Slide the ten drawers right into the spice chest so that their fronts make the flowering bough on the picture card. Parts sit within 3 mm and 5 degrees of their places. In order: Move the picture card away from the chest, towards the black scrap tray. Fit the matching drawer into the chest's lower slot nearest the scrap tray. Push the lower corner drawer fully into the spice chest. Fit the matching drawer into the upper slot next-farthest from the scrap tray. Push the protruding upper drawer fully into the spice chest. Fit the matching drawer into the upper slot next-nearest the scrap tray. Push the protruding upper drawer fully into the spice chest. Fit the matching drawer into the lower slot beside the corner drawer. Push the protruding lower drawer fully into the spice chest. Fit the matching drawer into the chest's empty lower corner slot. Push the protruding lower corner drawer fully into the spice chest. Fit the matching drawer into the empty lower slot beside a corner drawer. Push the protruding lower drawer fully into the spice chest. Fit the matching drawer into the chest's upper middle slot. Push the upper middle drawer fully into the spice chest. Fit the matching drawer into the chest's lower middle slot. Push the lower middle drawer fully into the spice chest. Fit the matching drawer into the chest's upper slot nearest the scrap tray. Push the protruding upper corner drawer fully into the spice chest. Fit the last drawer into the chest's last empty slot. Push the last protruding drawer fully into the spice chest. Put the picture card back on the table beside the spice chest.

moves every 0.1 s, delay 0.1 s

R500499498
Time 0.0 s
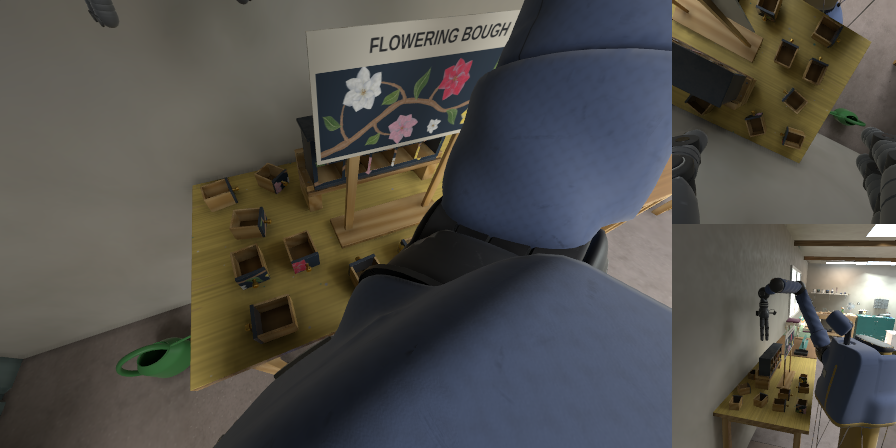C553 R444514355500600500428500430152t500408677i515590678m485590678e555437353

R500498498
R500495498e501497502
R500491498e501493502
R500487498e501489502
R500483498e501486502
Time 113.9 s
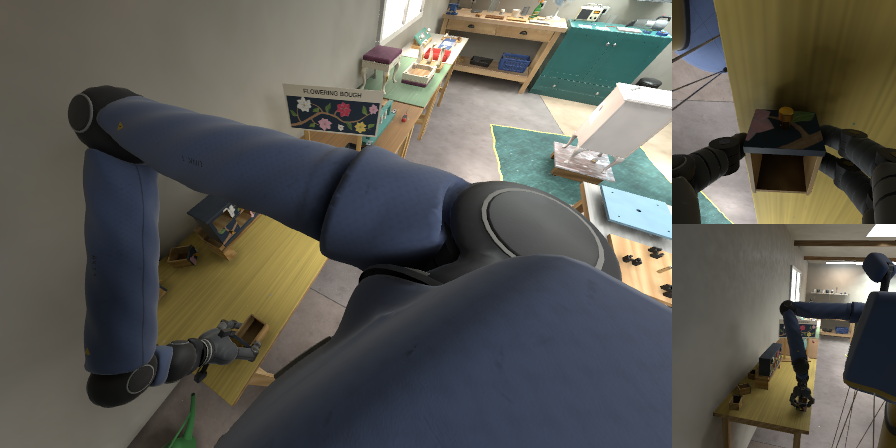C553 R424699285519592534413500550065t500456676i515543678m485543678e409549337

R500481499t500514497
R500490499t500514498
R500496499
hold
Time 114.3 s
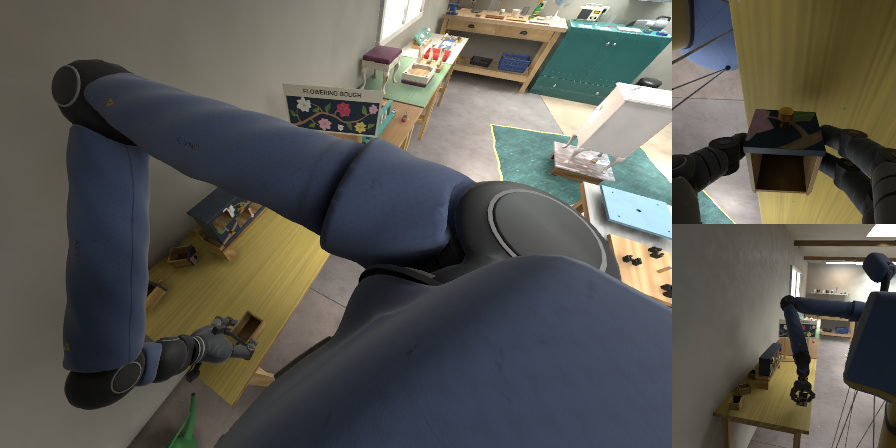C553 R424691285519592533413500550065t500456676i515543678m485543678e410542338

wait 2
R501499499
hold
R501499500
hold
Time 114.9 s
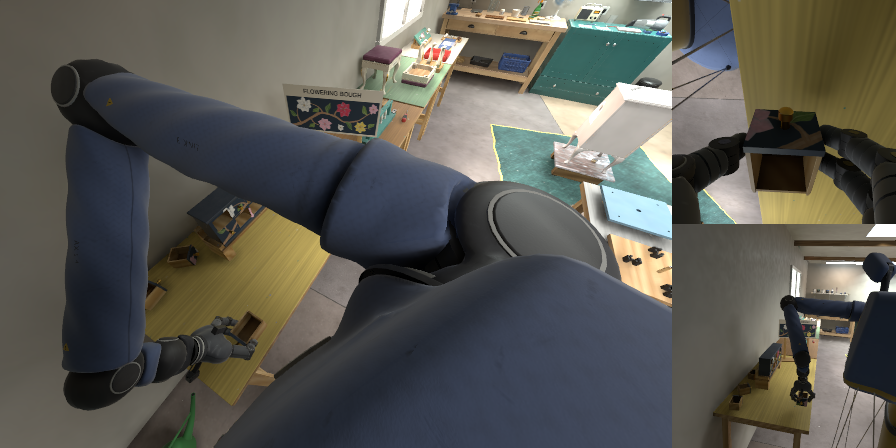C553 R424691285519592534413500550065t500456677i515543678m485543678e410542338

hold
hold
R500489502500504500500
R500480508500509500500
R500481520500519500500
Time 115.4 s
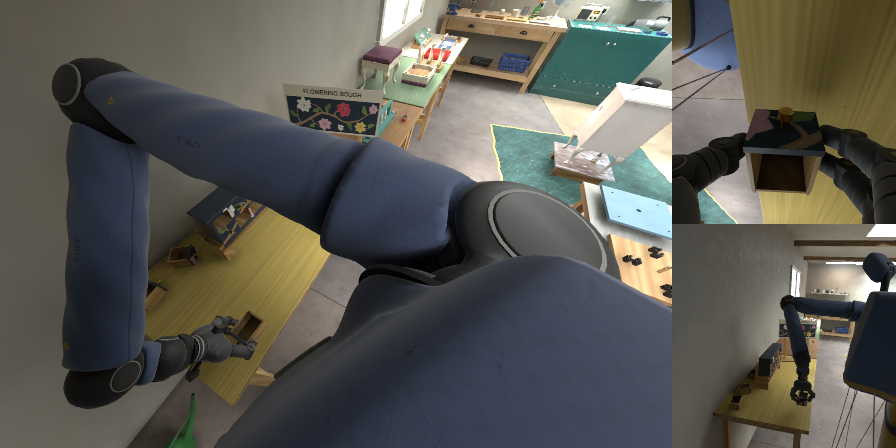C553 R424690286520592533414500552065t500456677i515543678m485543678e411541339

R501488529500530500500
R500494536500537500500
R500498536499540499500
R500499534499542499500
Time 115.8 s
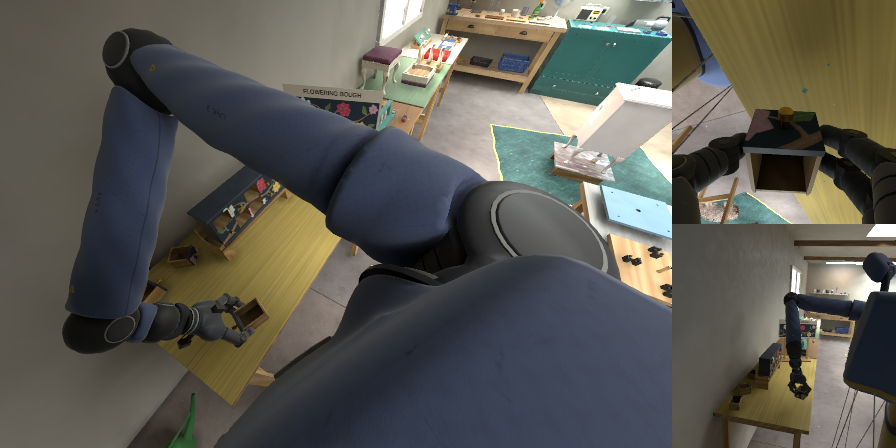C553 R424684297531592523441500581065t500456677i515543678m485543678e423538358

R500497532500542500500
R500496530501542500500e552506549
R500495528500542500500
R501495527500542500500
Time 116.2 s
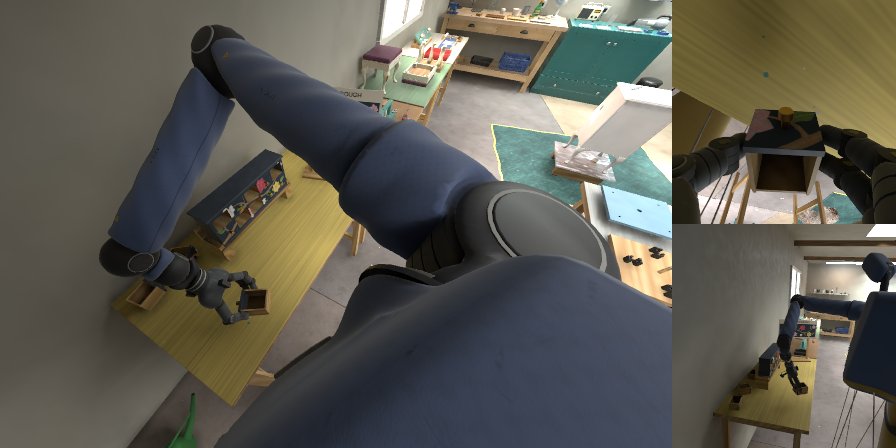C553 R424684310539592499501500600065t500456677i515543678m485543678e445542381

R502495527500542500500
R502495527500542500500
R502495526500542500500
R502496525499542500500e570514530
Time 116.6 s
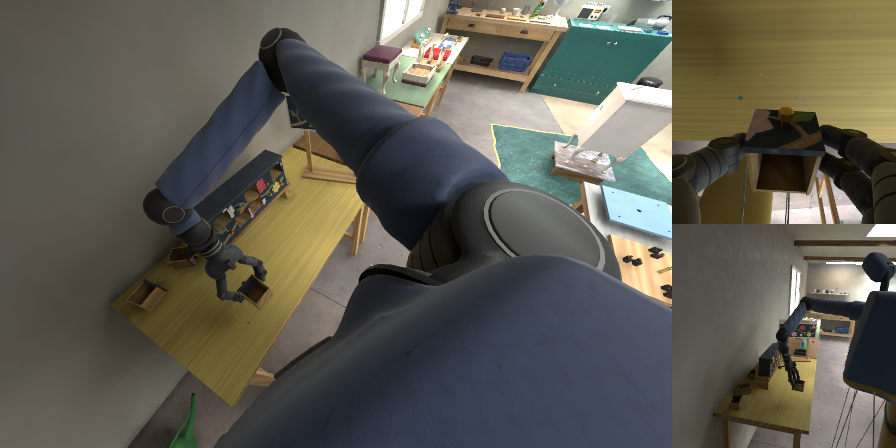C553 R424682322531592477560500580065t500456677i515543678m485543678e472547399

R502496525499542500500
R503497524500542500500
R504498523500542500500
R503496523500542500500e569514512
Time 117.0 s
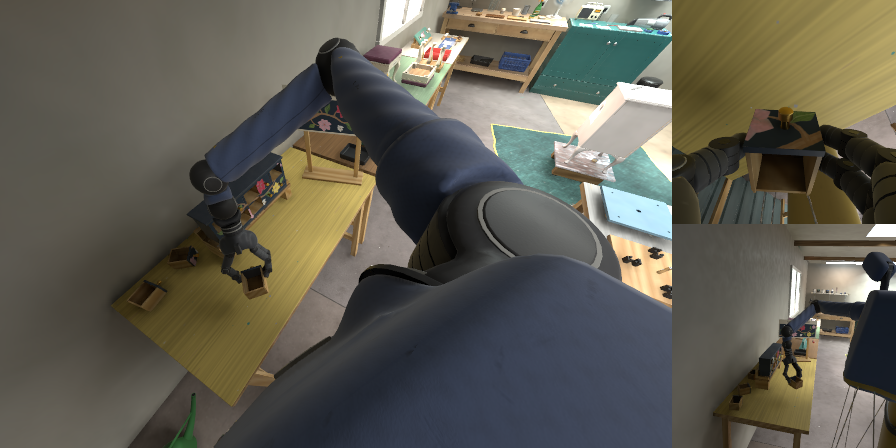C553 R425682332511592463596500528065t500456677i515543678m485543678e502554410

R502496524500543501500e566512507
R502496523500543501500e562512504
R501495523500542500500e555511501
R502499522499542500500e550513499
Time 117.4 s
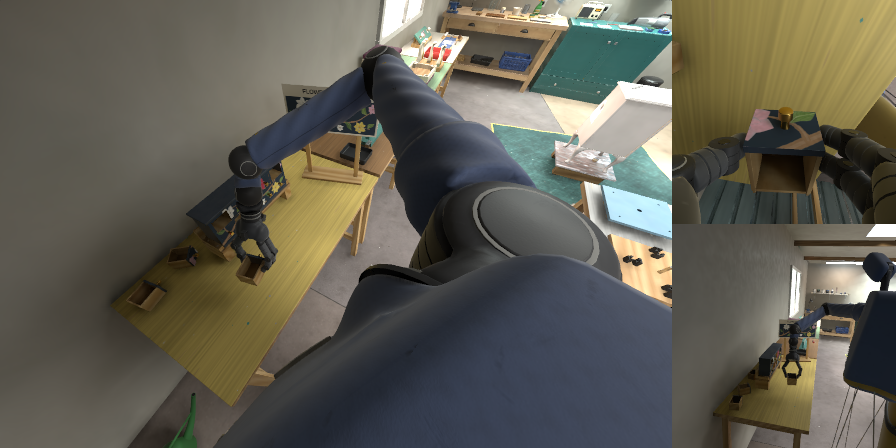C553 R424680343486592464594500465065t500456677i515543678m485543678e529559413

R500496524500543501500e544508498
R502497524500542500500e535507497
R502496524500542500500e527505497
R502496526500542500500e522504498
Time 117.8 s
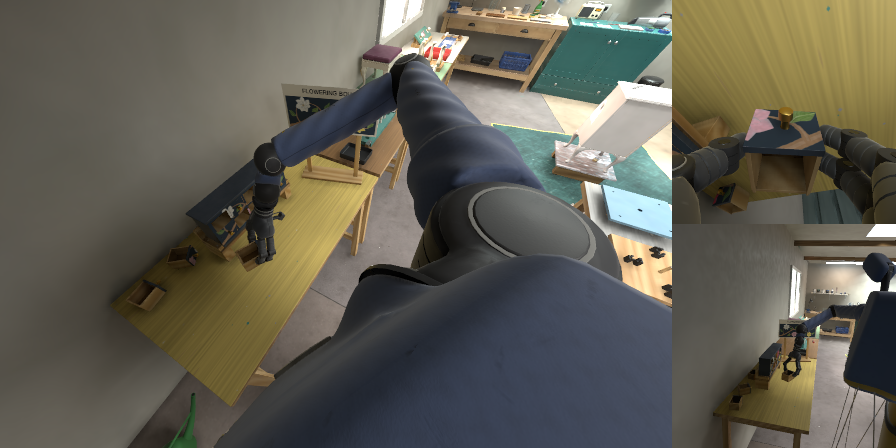C553 R424679354468592479555500416065t500456677i515543678m485543678e546562413

R503496527500542500500e513503498
R502495529500542500500e506501500
R501495531500541500500e497501500
R496496529501535500500e487499502
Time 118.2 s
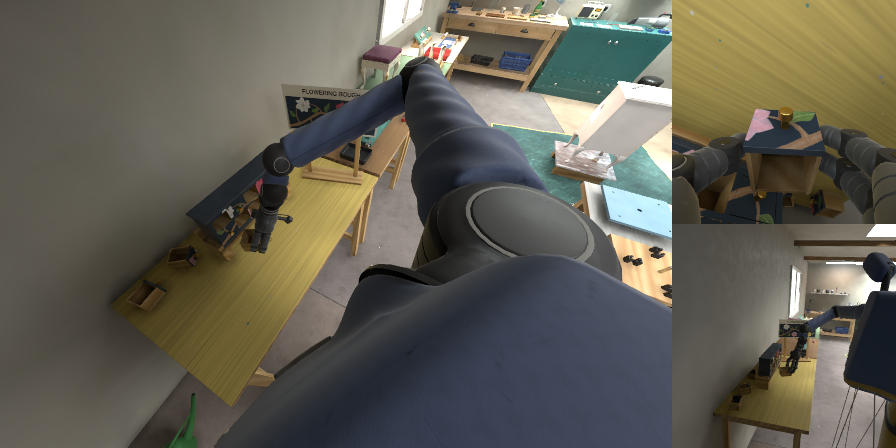C553 R425678368461592502494500400065t500456677i515543678m485543678e551564412

R491496526501529500500e479497502
R487497519501518499500
R487498512501508499500
R492499504
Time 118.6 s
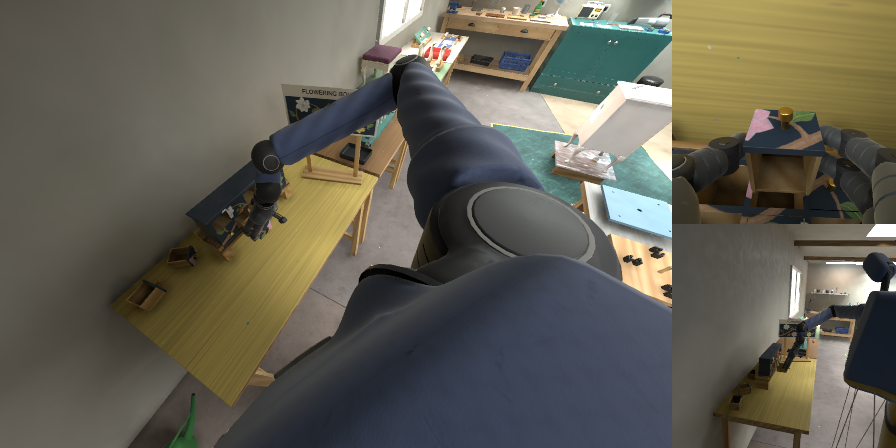C553 R422677380465592518454500411065t500456677i515543678m485543678e543563413

hold
R500498498
Ri500489499m500489499
hold
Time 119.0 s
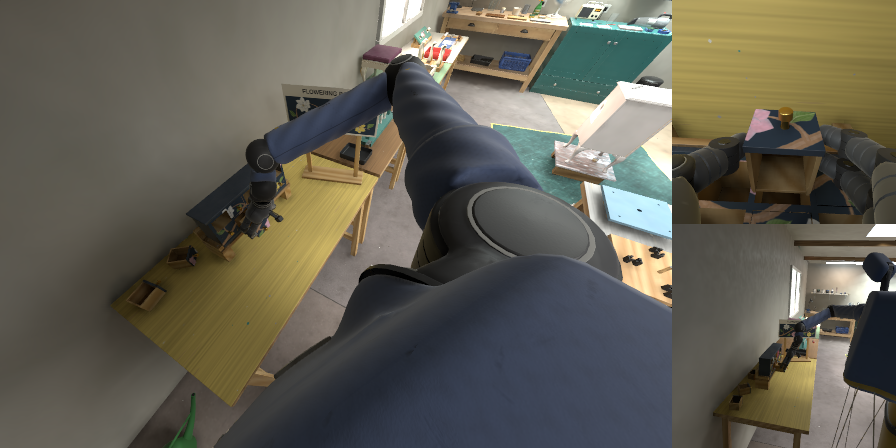C553 R420677382466592519452501412065t500456677i515543678m485543678e541563413

hold
hold
hold
R500498498
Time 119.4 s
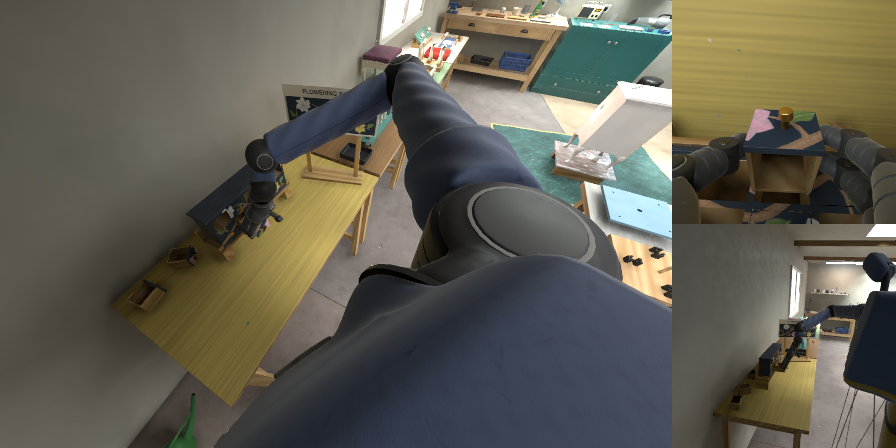C553 R420677381466592519452501412065t500456677i515543678m485543678e541563413

Rt500513497
Rt500513498i500490499
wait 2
R495498500
R491498502499500501500
R489498503
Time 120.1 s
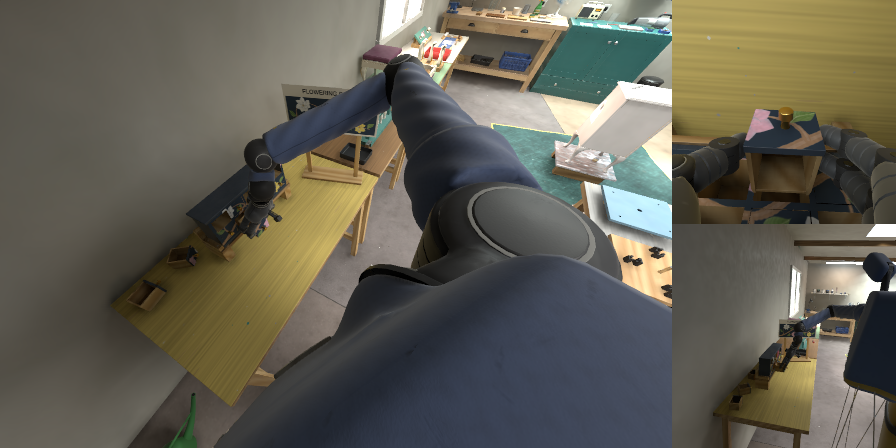C553 R419677382466592519452500412065t500456676i515543678m485543678e540563413

R490498504
R489498504
R488498505
R487498506
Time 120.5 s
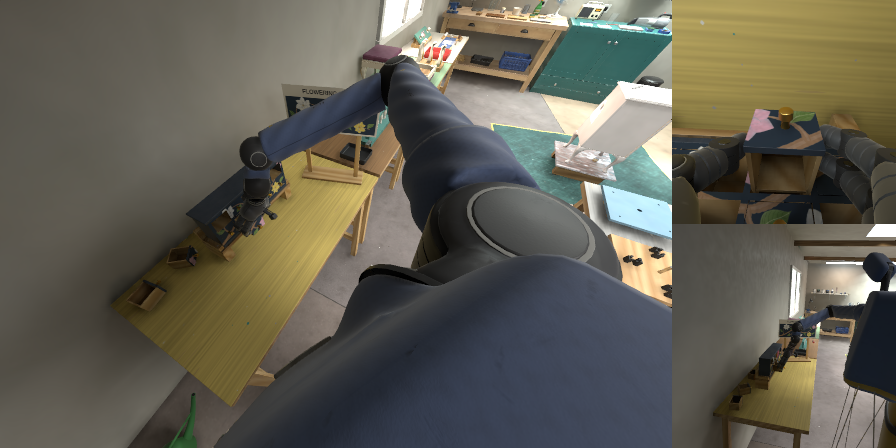C553 R414677384465592518452499412065t500456677i515543678m485543678e537563413

R486498506e491499500
R488498504e492499500
R492498502e496500500
R496498500
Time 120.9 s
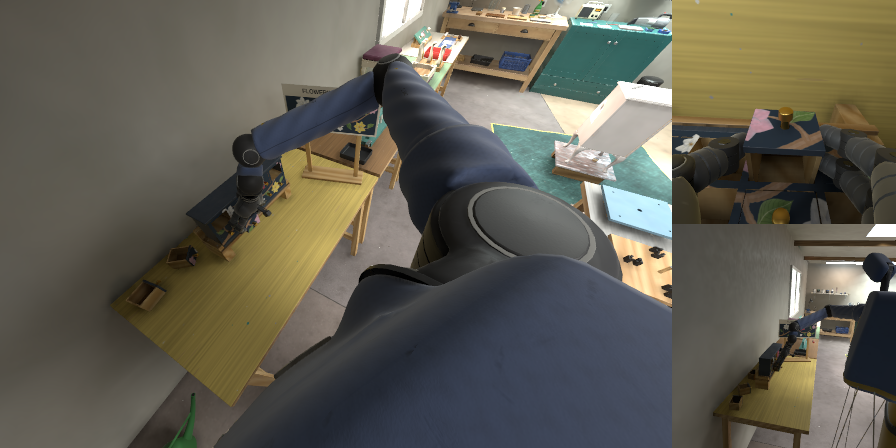C553 R409677387466592518452499412065t500456677i515543678m485543678e533562413

hold
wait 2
Rt500507499i500495499m500495499
Rt500501500i500500501m500500501
Rt500499500i500502500m500502500
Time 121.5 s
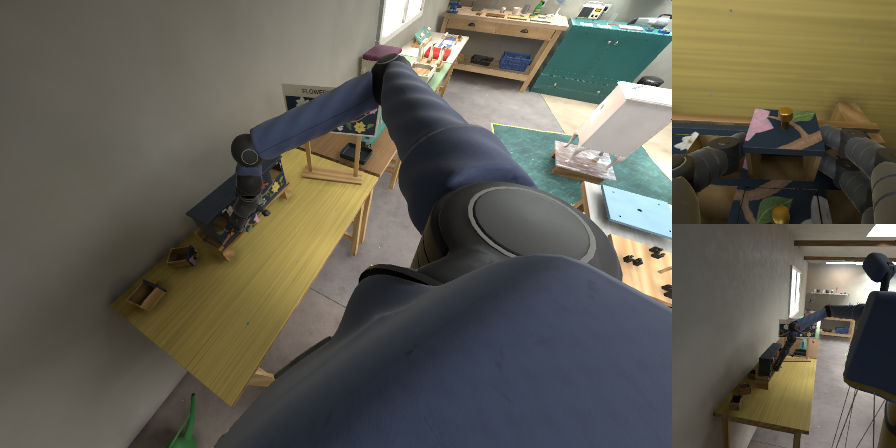C553 R408677387465592518452500412065t500455677i515543678m485543678e532562413

Rt500497500i500503500m500503500
Rt500496500i500504500m500504500
Rt500495500i500505500m500505500
hold
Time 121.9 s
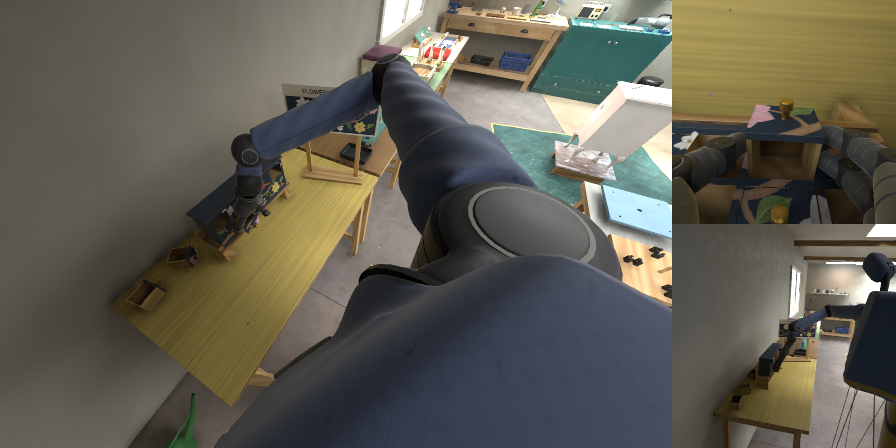C553 R408677387465592518452499412073t500452677i515547679m485547679e532562413

Rt500498500
R503499497
R509499494500500499500
R518502490
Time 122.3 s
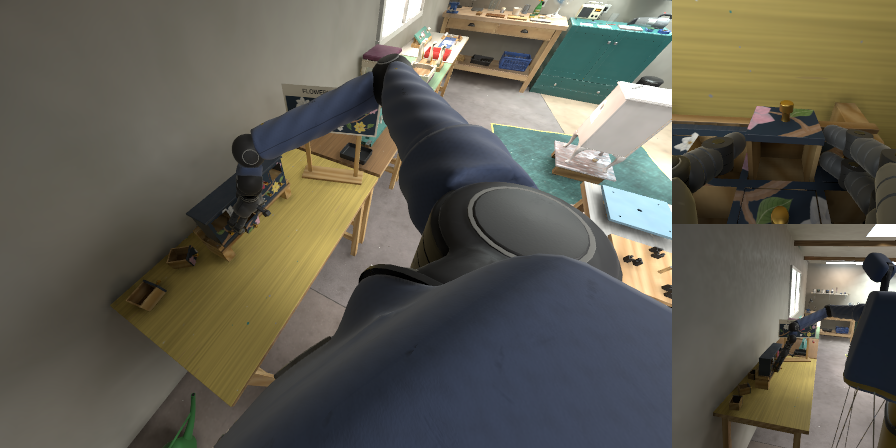C553 R409677387465592518452499412078t500449677i515550679m485550679e533562413

R527506485499499498500
R533508487499499497500
R535508494499500497500e527501499
R531507505499500498500e530498498
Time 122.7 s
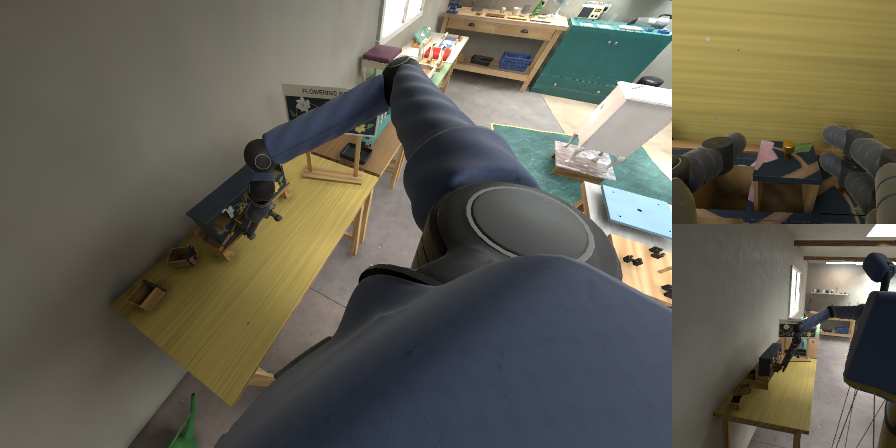C553 R421680383468593517453500412078t500449677i515550678m485550679e540564413

R524506516
R513504519
R501501516
R490497512
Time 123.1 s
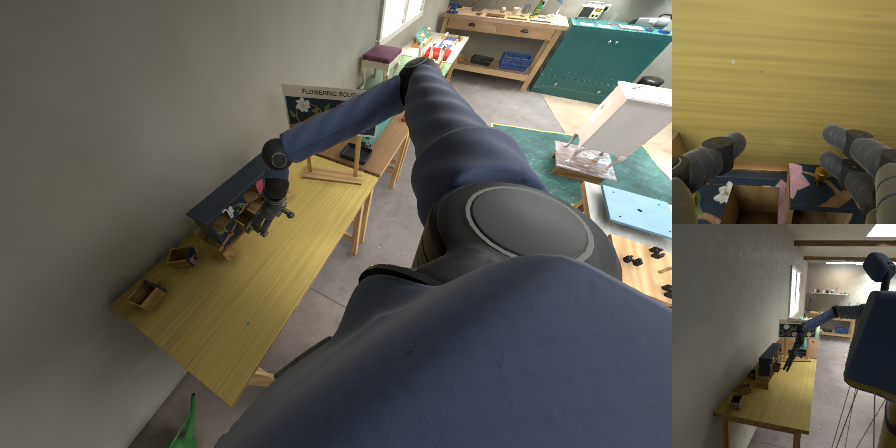C553 R429683389469594516453500412078t500449677i515550678m485550679e550564412

R484495510
R480493509m500500499
R480493509
R482494508
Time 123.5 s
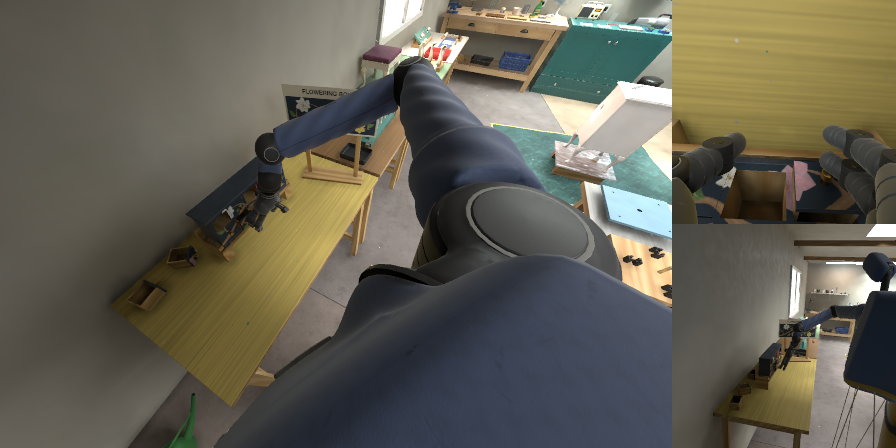C553 R422682394469594516453500412078t500449677i515550678m485550678e547563412

R486496506e488496501
R490498504500500500500e492497501
R493498503
R499499499
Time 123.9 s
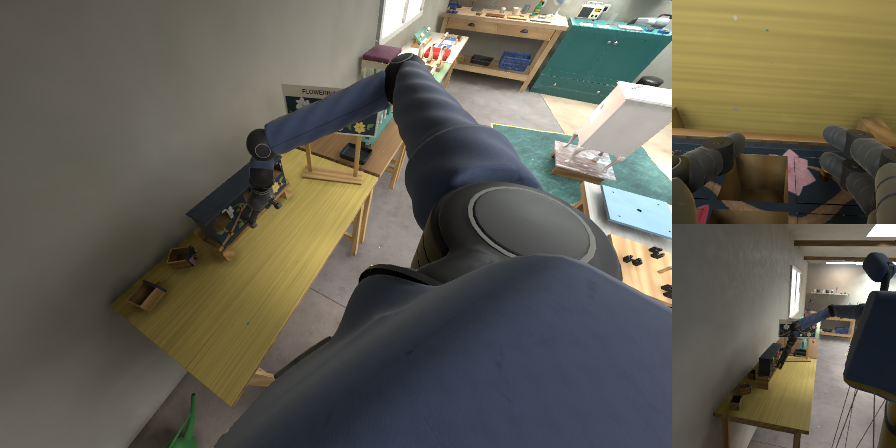C553 R417681397470594516453500412078t500449677i515550678m485550678e541562413

R504498496m500499501
R506499495
R504499496
hold
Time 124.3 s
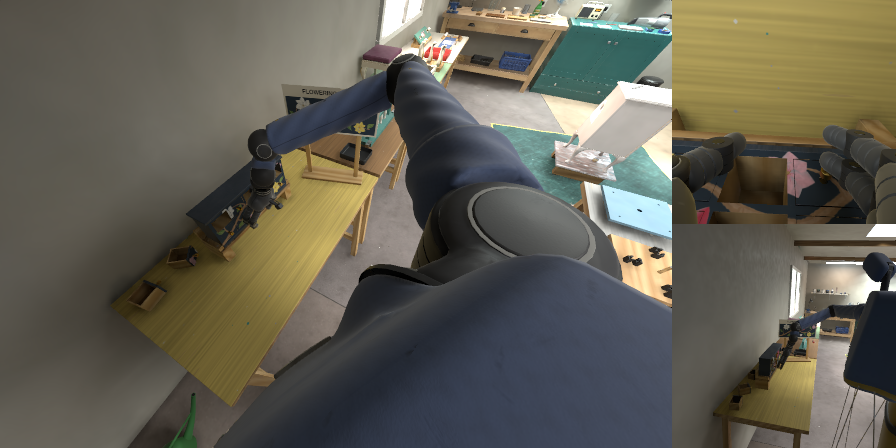C553 R418681396470594516453500412078t500449677i515550678m485550678e542562413

hold
hold
R507499489500499500500t500498500i500502500m500503500
R512500478500497500500
R507500463500493500500t500498500
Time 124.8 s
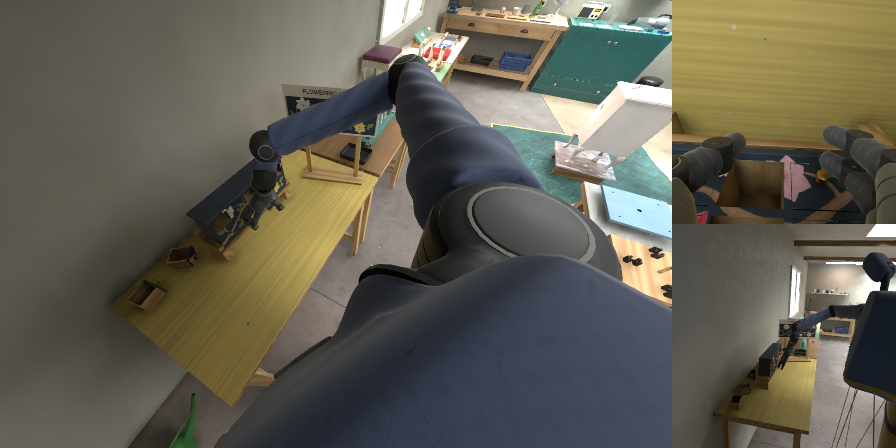C553 R421681393469594515454500411080t500448677i515550679m485550679e543562413

R497501452500490500500e490505501
R487502445500486500500e479506501
R481502443500482500500e473507500
R477502442500479501500e470507499
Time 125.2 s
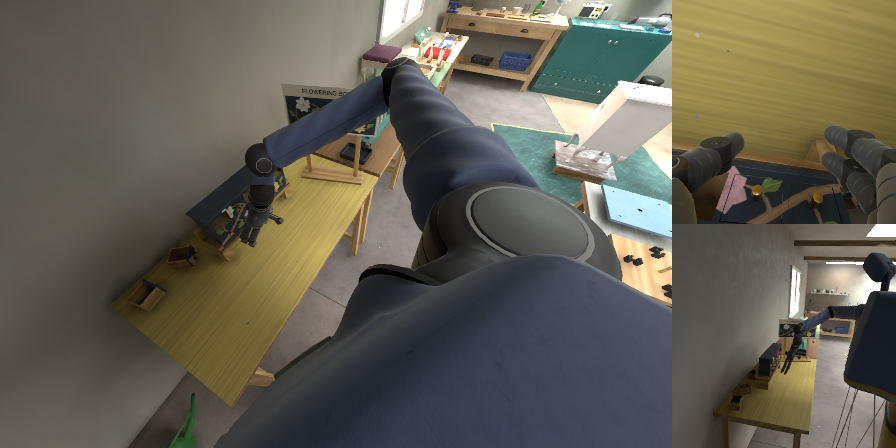C553 R418682373467594510470500405082t500447677i515551678m485552678e539564413

R476503444500478501500
R474503445500477501500
R470503447500476501500e462510496
R465503452500475501500e457506494
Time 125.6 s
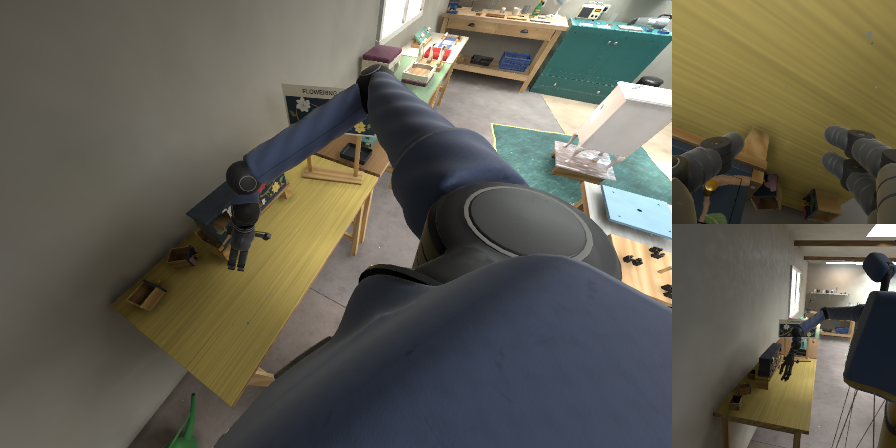C553 R407684349464593499503500400082t500447677i515551678m485552678e523568412

R460502456500475501500e454505492
R454502462499475501500e452506489
R450503469499475501500e451504487
R446502477499476501500
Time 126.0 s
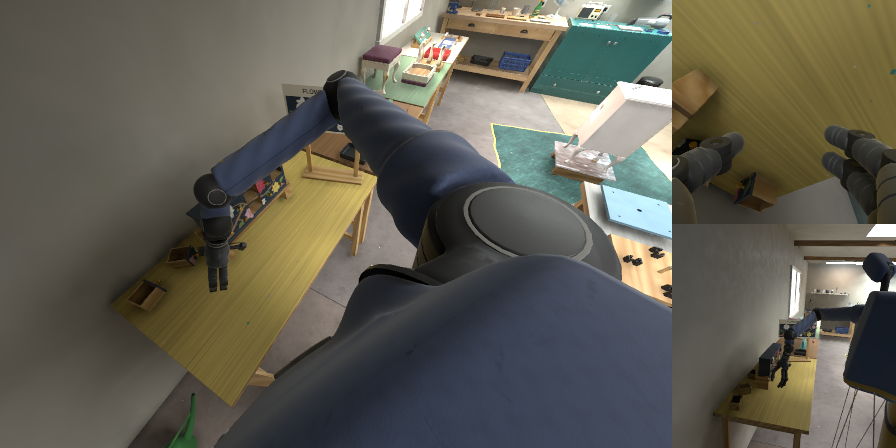C553 R389685332467593485540500408082t500447677i515551678m485552678e501570409

R443502483500476501500
R441502488500476501500
R440502492500476502500e447495477
R439500498500477502500
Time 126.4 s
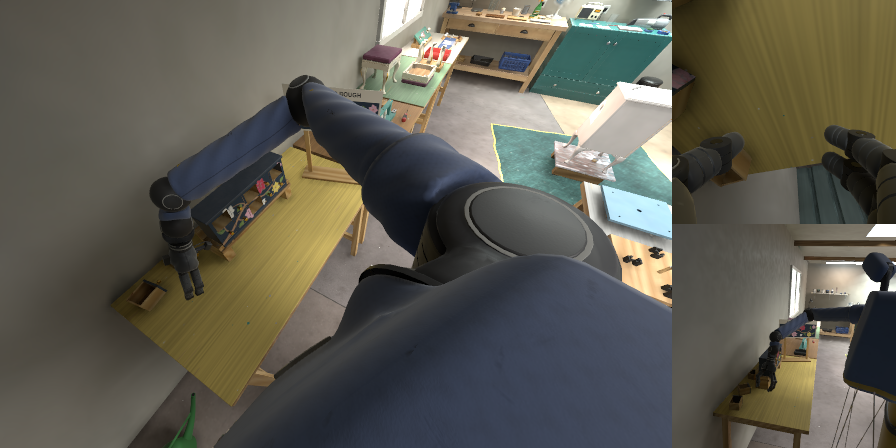C553 R365687325474593473570499429082t500447677i515551678m485552678e478570401

R439497502500478501500
R439493505500480501500
R441492507500482501500
R449497507501486501500
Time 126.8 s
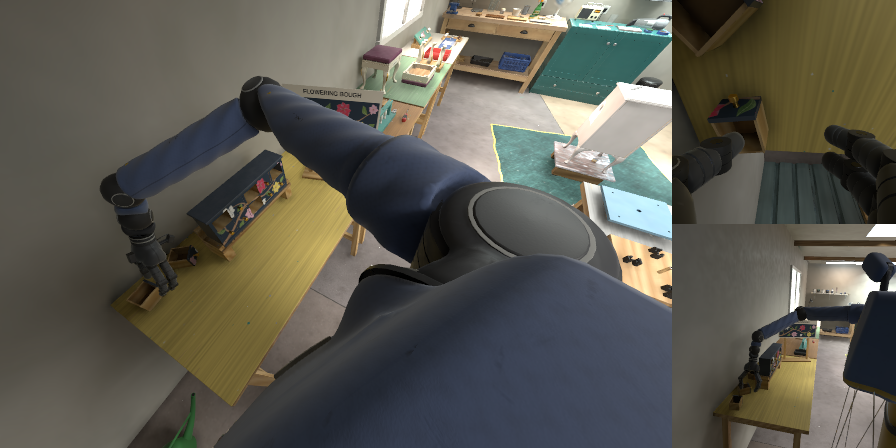C553 R339686326483592464589499455082t500447677i515551678m485552678e454566387

R459504506501490501500
R475512504501494501500
R489514501
R498509500
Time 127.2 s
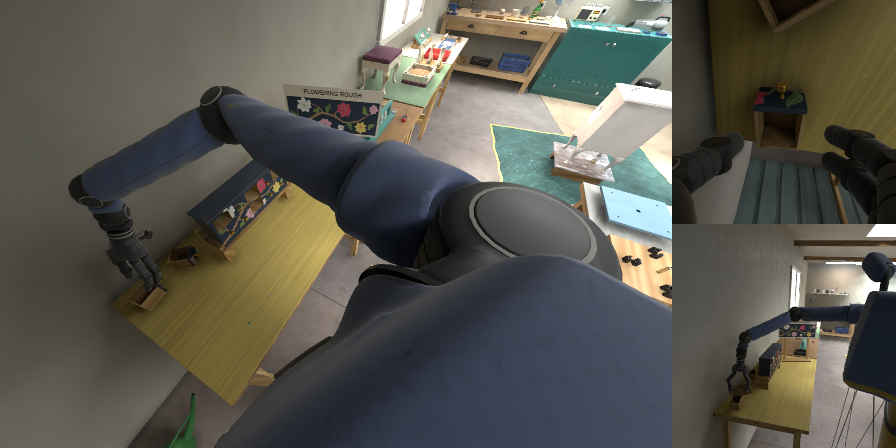C553 R324690329488592462595499468082t500447677i515551678m485552678e437565373

R501502499
hold
hold
hold
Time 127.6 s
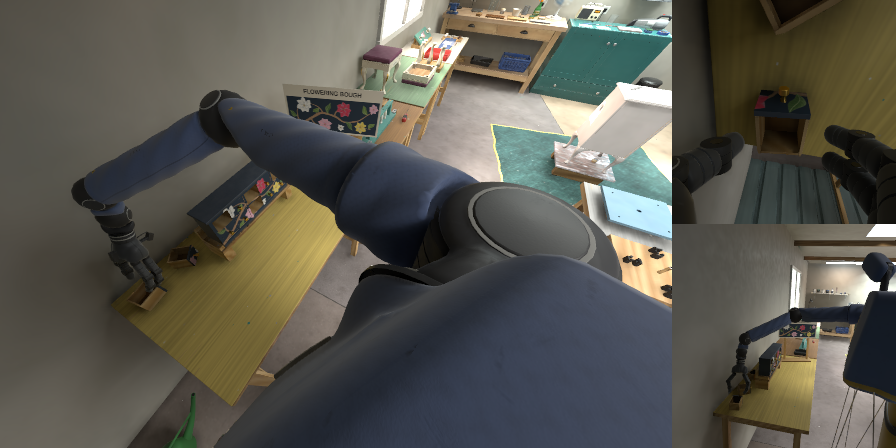C553 R324691329488592463595500468082t500447677i515551678m485552678e436567372

R499507498
R498516497
R498524497
R498528497
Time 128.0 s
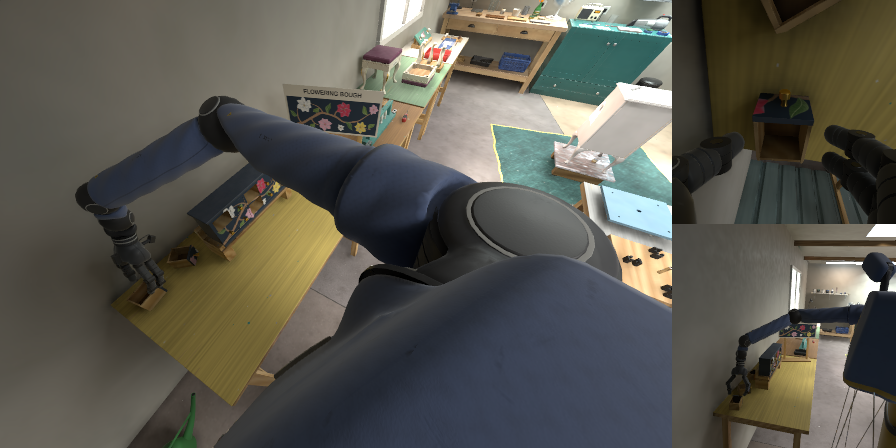C553 R323696328488592463595500468082t500447677i515551678m485552678e435569371

R499525497t500504500i500497500m500497500
R500519498t500502500i500499500m500498500
R500508500501501501500t500505500i500497500m500497500
R501502499t500499500i500500499m500499500
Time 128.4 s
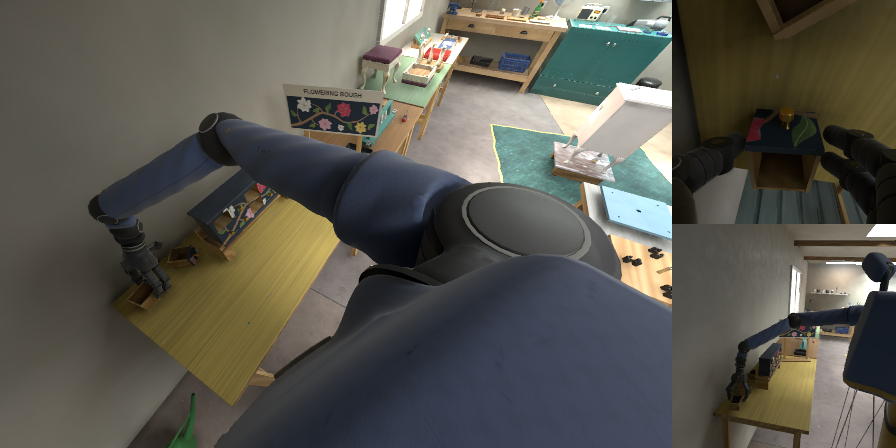C553 R323706328488592463595500468079t500449677i515550678m485550679e433576367

R501499499t500499500
Rt500504500i500496500m500496500
Ri500495500m500495500
hold
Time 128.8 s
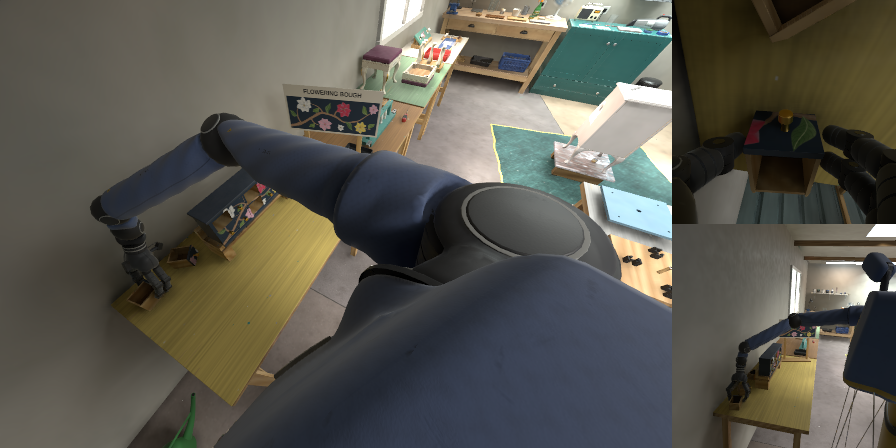C553 R323706328487592463594500467074t500451677i515548678m485548679e434577367

Rt500505500i500495500m500495500
Rt500502500i500499500m500499500
Rt500507499i500495500m500495499
Rt500513498i500491499m500491498
Rt500516497i500488498m500488498
R500497498i500488498
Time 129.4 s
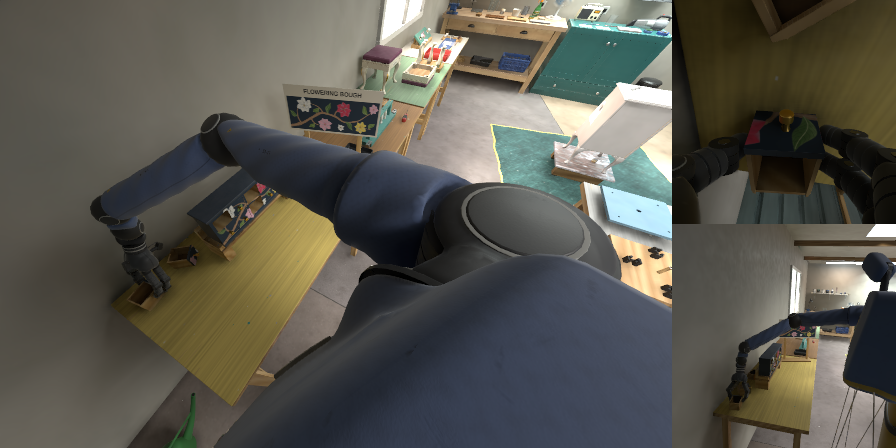C553 R323706328487592463594500467066t500456677i515544678m485544678e434577367

R500492498t500517497i500486498m500487498
R500485499t500516497i500487498e497490500
R501476499t500515497m500488498
R500469499i500488498
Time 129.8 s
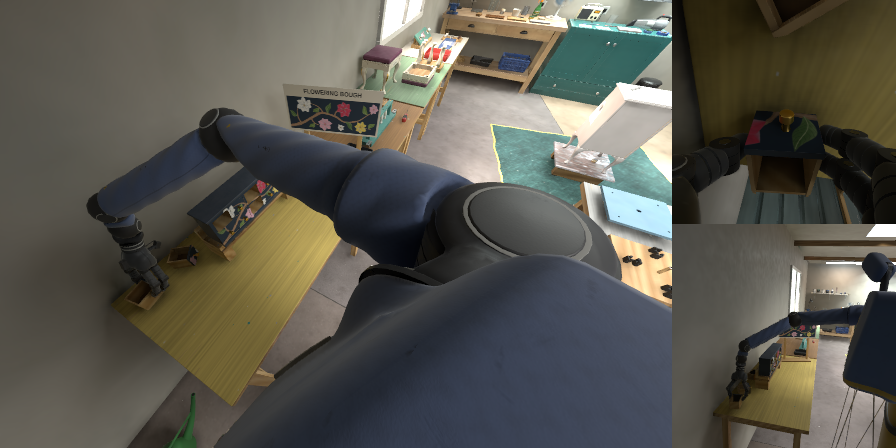C553 R323702328487592463594500467065t500456677i515544678m485543678e434574368

R500472498t500514497
R500480498m500489498
R500490499
R500496499
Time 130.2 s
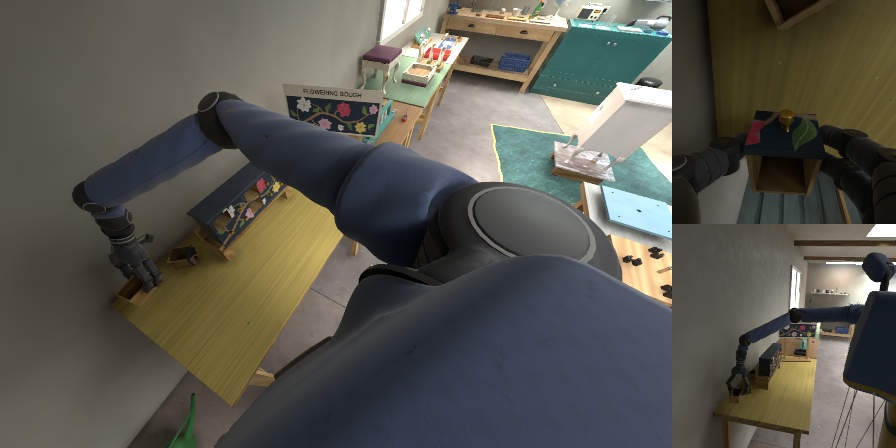C553 R323692328487592464594501467065t500456676i515543678m485543678e435567371

hold
hold
R504488498500501500500
R512478497500503500500
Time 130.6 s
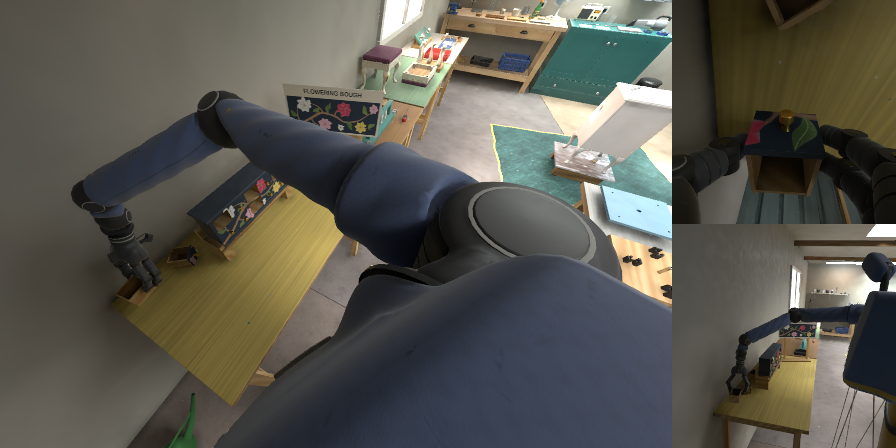C553 R323692328487592463594500467065t500456676i515543678m485543678e435567371

R528478495500508500500
R544485492499512500500
R554489490499516500500
R559491490499519500500e555507538
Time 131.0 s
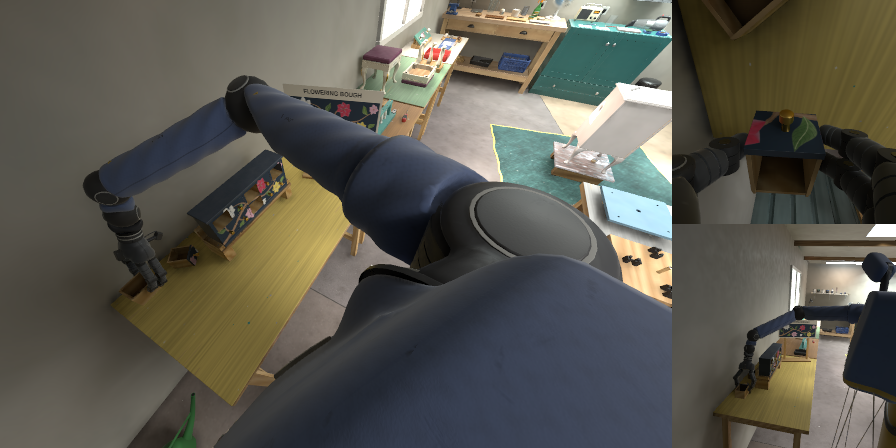C553 R337684326481592466589501454065t500456676i515543678m485543678e448564383

R560491491499520499500e554506533
R559488494499521499500e553504529
R558487499499522499500
R558487505499521499500
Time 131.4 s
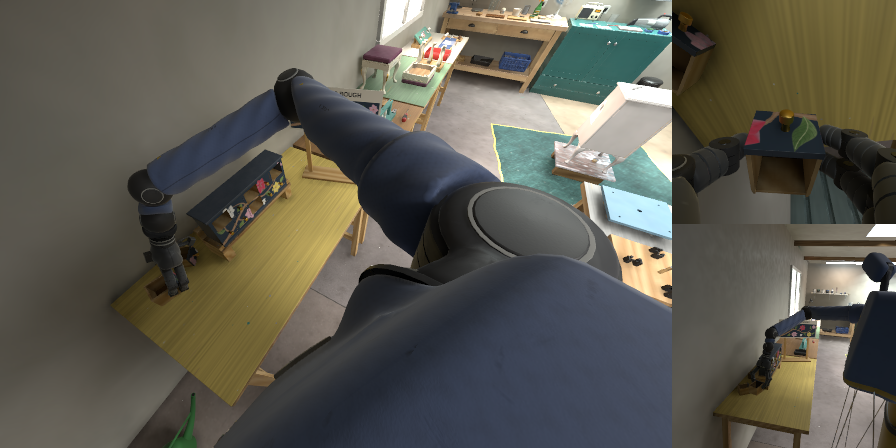C553 R362679324471592474570501429065t500456676i515543678m485543678e472565398

R558487512499520499500
R557488517499520499500e559496520
R555487521499520500500e557493515
R553486524500520500500e559492514
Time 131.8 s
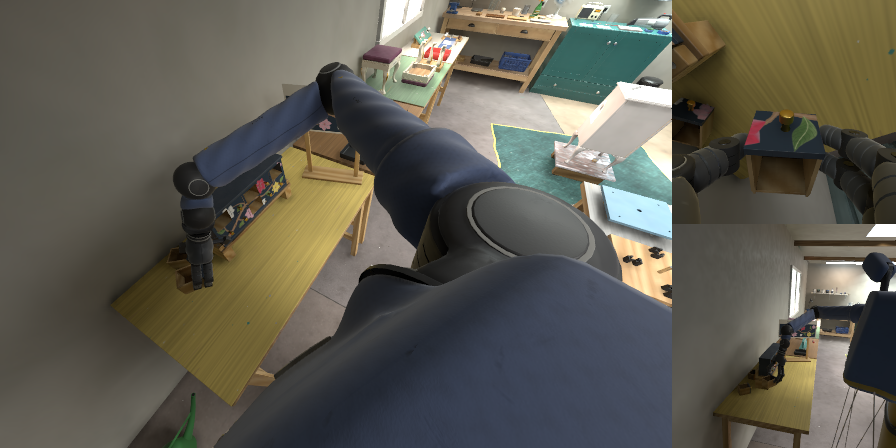C553 R386674331464592483544501410065t500456676i515543678m485543678e496565408

R551486527500520499500e558493511
R548485531500521499500e557491508
R544485535500520499500e556487506
R541484539500520499500e556486504
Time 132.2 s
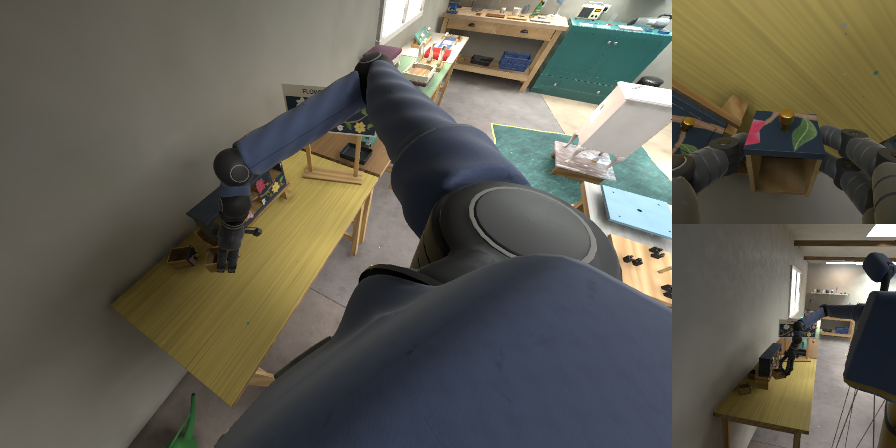C553 R408668344460592495514501401065t500456676i515543678m485543678e521562413

R539485543500521499500e555488501
R536487545500521499500e553491499
R532489548500520499500e549491497
R528491550500519499500e544492495
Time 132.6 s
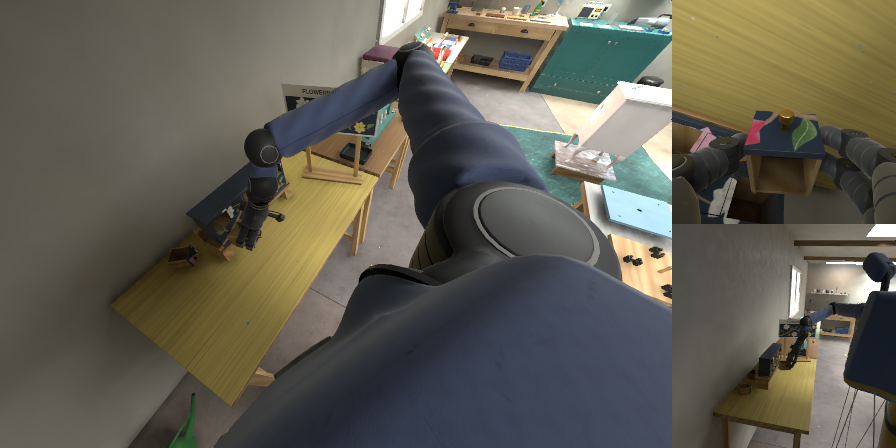C553 R424663364461592507483500401065t500456676i515543678m485543678e544557413

R523494553501518499500e538495495
R517495555501516500500e533495494
R507498550501513500500
R498498542501510500500
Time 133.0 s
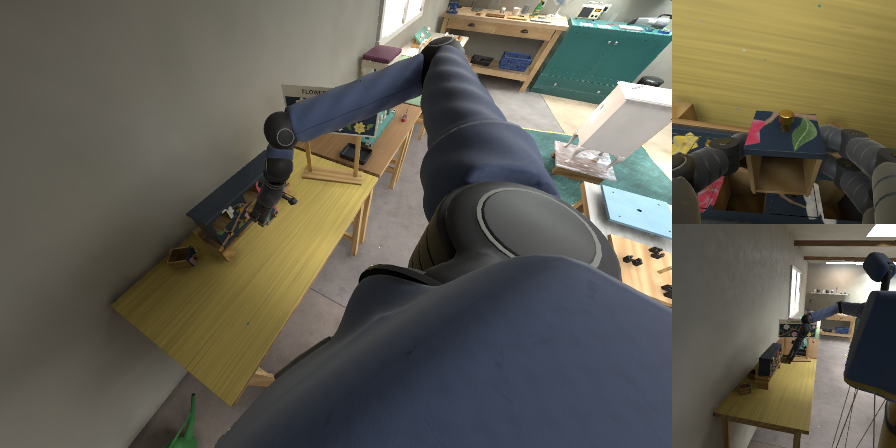C553 R433661387464592516459500409065t500456676i515543678m485543678e560553411

R490497529
R489498515501502500500
R493498505
hold
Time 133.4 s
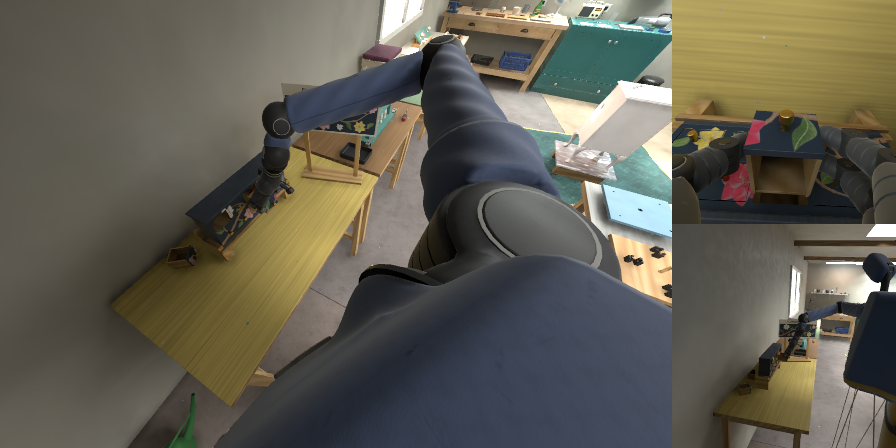C553 R429660398465592519453500412065t500456676i515543678m485543678e560553411

R500498498
hold
hold
R495499500
